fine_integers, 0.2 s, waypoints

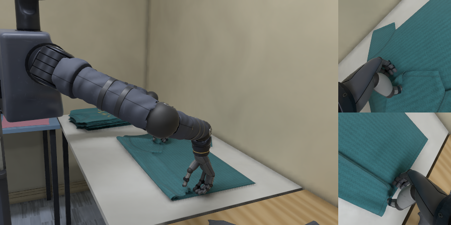R 515 -313 33, -53 7 -85, 84 -12 -53, 42, tips 15 18 124, 21 75 125, 4 75 125, -12 75 121, -27 77 109. L 673 159 32, -26 4 -96, -96 13 26, 42, tips 15 -18 124, 21 -76 125, 4 -75 125, -13 -75 122, -27 -77 109. Base. Camera -158 -1119 603, 55 79 -27, 83 -56 5
51472,-31251,3319,-20161,-17578,5125,4181,1484,1825,12448,2093,7527,12535,397,7485,12534,-1241,7504,12150,-2745,7732,10923,67294,15853,3226,19429,-22241,-2998,4233,1503,-1814,12430,2100,-7565,12522,424,-7530,12504,-1266,-7500,12197,-2746,-7675,10897,0,0,0

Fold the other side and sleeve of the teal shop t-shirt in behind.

51842,-31293,3463,-20386,-17786,4827,4163,1491,1817,12460,2099,7573,12527,402,7554,12514,-1239,7555,12143,-2734,7799,10914,67652,15809,3407,19507,-22365,-2640,4179,1497,-1811,12436,2098,-7601,12508,429,-7572,12500,-1264,-7474,12190,-2740,-7718,10885,0,0,0
